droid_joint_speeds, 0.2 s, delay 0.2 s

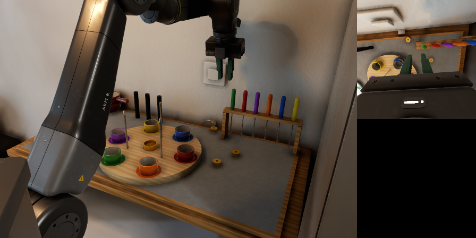R joints 43 42 47 1 78 -3, 497 -502 250, 17 -15 -97, -65 -76 0, 22. Torso joints 462. Base. Camera -337 -146 511, 88 -21 -42, -23 -97 -1

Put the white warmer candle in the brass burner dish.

[-0.17, 0.08, 0.53, -0.03, -0.87, 0.19, 0.80, 0.000, 0.000, 0.000, 0.00]
